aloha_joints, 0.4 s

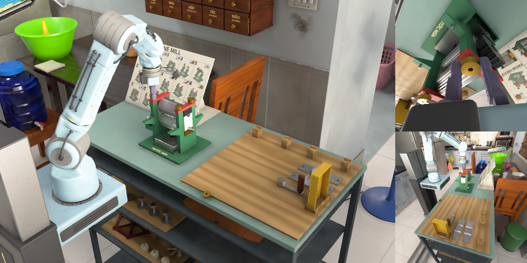R joints 55 26 72 118 -48 67 -130, 452 10 215, 0 0 -100, 58 81 0, 25. Torso joints 544. Base. Camera -562 -1096 955, 64 57 -52, 65 -76 -3
[0.952, 0.454, 1.259, 2.063, -0.836, 1.168, -2.266, 0.34, 0.544, 0.000, 0.000, 0.000]

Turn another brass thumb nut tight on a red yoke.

[0.828, 0.339, 1.070, 2.078, -0.663, 1.084, -1.464, 0.00, 0.543, 0.000, 0.000, 0.001]
